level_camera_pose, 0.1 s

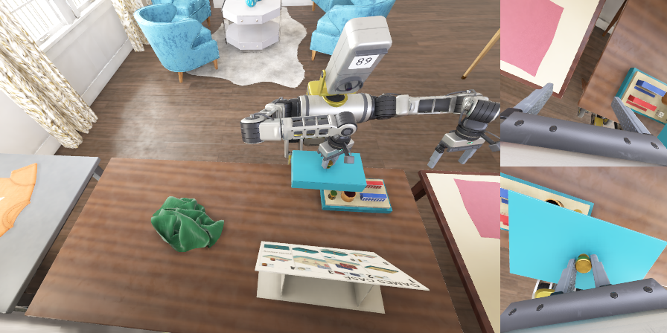R 263 714 501, -1 100 0, -91 -1 -41, 27. L 687 702 481, 2 98 -21, -99 -1 -12, 109. Base. Camera 1674, -5 82 57, 100 6 0
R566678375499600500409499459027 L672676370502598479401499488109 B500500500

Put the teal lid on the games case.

R579679370499600500409499459020
